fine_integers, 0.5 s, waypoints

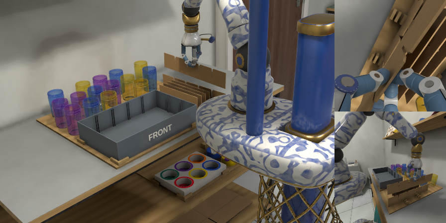R 522 -204 170, 0 0 -100, 5 100 0, 0, tips 0 -9 146, 5 4 146, -5 4 146. Base. Camera -712 1104 803, 66 -61 -43, -70 -72 -5
52200,-20396,17042,732,31360,-23,0,0,-879,14604,509,434,14566,-541,423,14570,0,0,0

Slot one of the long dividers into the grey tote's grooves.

51868,-15470,19720,8117,30465,99,1998,0,1095,13360,-1882,-1077,12569,1836,-1075,12591,3,7,0
